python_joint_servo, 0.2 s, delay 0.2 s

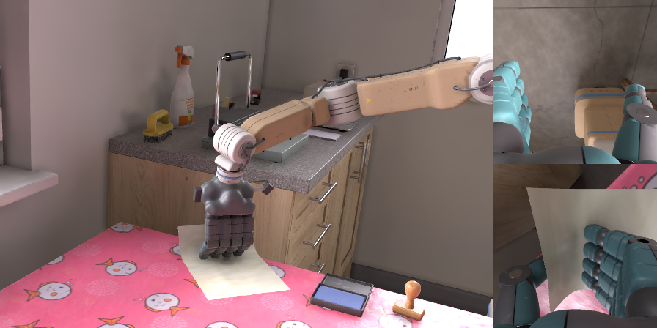R joints -5 73 66 -113 81 113, 281 -778 780, -13 -12 -98, 71 68 -18, 28, tips 0 -30 180, 43 24 183, 14 24 183, -14 24 183, -43 24 183. L joints 53 12 44 14 -94 96, 668 242 761, 0 0 -100, 0 -100 0, 156, tips 0 97 180, 43 -93 183, 14 -93 183, -14 -93 183, -43 -93 183. Torso joints 485. Camera 1459 -293 1363, -90 -33 -29, -37 93 9
right.servo_j([-0.084, 1.272, 1.143, -1.968, 1.412, 1.964])
right.gripper.move(0.028)
right.move_thumb(0.000, -0.030, 0.180)
right.move_index(0.043, 0.024, 0.183)
right.move_middle(0.014, 0.024, 0.183)
right.move_ring(-0.014, 0.024, 0.183)
right.move_little(-0.043, 0.024, 0.183)
left.servo_j([0.917, 0.212, 0.772, 0.244, -1.639, 1.667])
left.gripper.move(0.156)
left.move_thumb(0.000, 0.097, 0.180)
left.move_index(0.043, -0.093, 0.183)
left.move_middle(0.014, -0.093, 0.183)
left.move_ring(-0.014, -0.093, 0.183)
left.move_little(-0.043, -0.093, 0.183)
torso.move(0.485)

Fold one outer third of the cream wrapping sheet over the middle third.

right.servo_j([-0.030, 1.204, 1.189, -2.207, 1.443, 1.812])
right.gripper.move(0.015)
right.move_thumb(0.000, -0.022, 0.180)
right.move_index(0.043, 0.018, 0.184)
right.move_middle(0.014, 0.018, 0.184)
right.move_ring(-0.014, 0.018, 0.184)
right.move_little(-0.043, 0.018, 0.184)
left.servo_j([0.917, 0.212, 0.773, 0.244, -1.640, 1.667])
